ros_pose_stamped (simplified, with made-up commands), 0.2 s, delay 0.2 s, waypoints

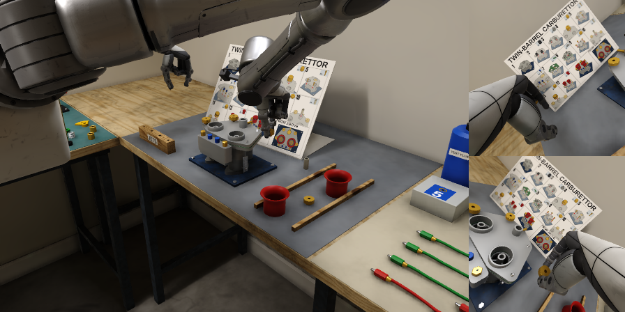R 628 -67 141, 0 0 -100, 92 39 0, 9, tips 16 33 134, 17 68 136, 7 48 68, -11 46 60. L 616 327 182, 0 0 -100, -99 11 0, 22, tips 14 -24 134, 17 -77 135, 7 -46 80, -11 -43 71. Base. Camera -51 -726 537, 58 68 -45, 76 -65 -2
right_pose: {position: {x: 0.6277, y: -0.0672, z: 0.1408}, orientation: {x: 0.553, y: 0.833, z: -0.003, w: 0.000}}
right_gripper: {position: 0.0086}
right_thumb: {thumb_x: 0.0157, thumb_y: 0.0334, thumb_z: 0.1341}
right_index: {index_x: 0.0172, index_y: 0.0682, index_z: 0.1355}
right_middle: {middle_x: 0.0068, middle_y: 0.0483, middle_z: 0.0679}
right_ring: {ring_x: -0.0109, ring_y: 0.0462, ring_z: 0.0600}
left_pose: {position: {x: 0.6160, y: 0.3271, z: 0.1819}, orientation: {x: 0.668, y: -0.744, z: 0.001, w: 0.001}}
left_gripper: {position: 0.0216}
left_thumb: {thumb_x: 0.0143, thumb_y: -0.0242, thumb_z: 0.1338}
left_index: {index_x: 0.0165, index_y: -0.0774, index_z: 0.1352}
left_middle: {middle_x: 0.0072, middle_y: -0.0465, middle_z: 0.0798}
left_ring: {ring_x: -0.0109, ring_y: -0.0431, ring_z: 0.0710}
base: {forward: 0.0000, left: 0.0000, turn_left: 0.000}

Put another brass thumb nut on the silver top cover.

right_pose: {position: {x: 0.6533, y: 0.0061, z: 0.1420}, orientation: {x: 0.504, y: 0.864, z: 0.000, w: -0.001}}
right_gripper: {position: 0.0000}
right_thumb: {thumb_x: 0.0175, thumb_y: 0.0514, thumb_z: 0.1285}
right_index: {index_x: 0.0197, index_y: 0.0498, index_z: 0.1294}
right_middle: {middle_x: 0.0068, middle_y: 0.0481, middle_z: 0.0679}
right_ring: {ring_x: -0.0109, ring_y: 0.0453, ring_z: 0.0606}
left_pose: {position: {x: 0.6159, y: 0.3276, z: 0.1820}, orientation: {x: 0.663, y: -0.748, z: 0.000, w: 0.000}}
left_gripper: {position: 0.0217}
left_thumb: {thumb_x: 0.0142, thumb_y: -0.0227, thumb_z: 0.1338}
left_index: {index_x: 0.0165, index_y: -0.0773, index_z: 0.1351}
left_middle: {middle_x: 0.0071, middle_y: -0.0466, middle_z: 0.0800}
left_ring: {ring_x: -0.0109, ring_y: -0.0432, ring_z: 0.0707}
base: {forward: -0.0001, left: 0.0001, turn_left: 0.000}
